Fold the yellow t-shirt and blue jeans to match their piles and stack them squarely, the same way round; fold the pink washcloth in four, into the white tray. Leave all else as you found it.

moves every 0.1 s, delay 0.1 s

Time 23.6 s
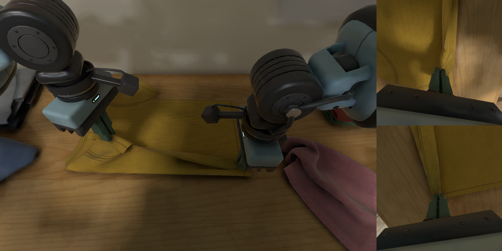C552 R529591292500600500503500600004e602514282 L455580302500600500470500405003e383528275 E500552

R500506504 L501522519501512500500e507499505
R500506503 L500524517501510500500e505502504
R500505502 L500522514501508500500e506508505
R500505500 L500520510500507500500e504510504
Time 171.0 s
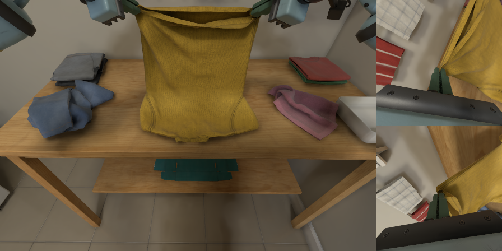C545 R540527374466548581481581444002e606537281 L467527374535549580518580443003e396531281 E500545

R499500492 L499500492 B508500499
R499499490 L499499491 B509500500
R499500490 L500500490 B510499500
R500501490 L499500490 B511499500
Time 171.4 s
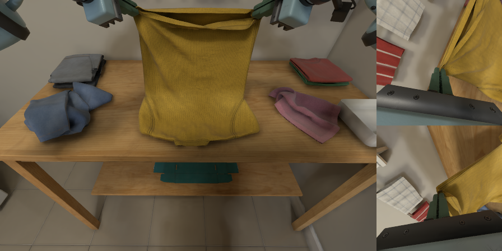C545 R540527370466548581481581444002e608537280 L467527370535548580518580443003e394532280 E500545

R500500489 L499500489 B512499500
R499500488 L499500488 B513500500
R498501487 L498500487 B513500499
R499501487 L498500487 B513499499
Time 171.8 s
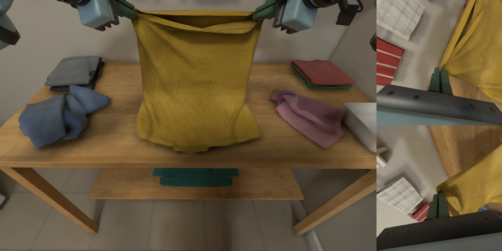C545 R539527365466548581481581444002e611537278 L466527365535548580518580443003e391532278 E500545

R500500486 L499500486 B514499500
R500499486 L500500485e492496494 B515499500
R498500486 L498501486 B515500499
R498500485e506497495 L498500485 B515500499
